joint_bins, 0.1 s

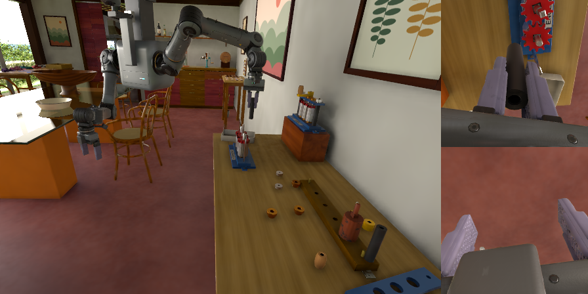R joints 21 -10 -40 84 21 -108 20, 461 43 784, 0 0 -100, 0 -100 0, 94. L joints 137 39 73 96 69 33 -42, 47 732 1058, 0 0 -100, 26 -97 0, 21. Torso joints 376. Base. Camera 1084 1096 1303, -82 -42 -40, -47 88 4

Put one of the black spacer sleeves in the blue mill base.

128 128 128 128 128 128 128 255 126 125 124 136 130 127 123 25 128 128 128 128
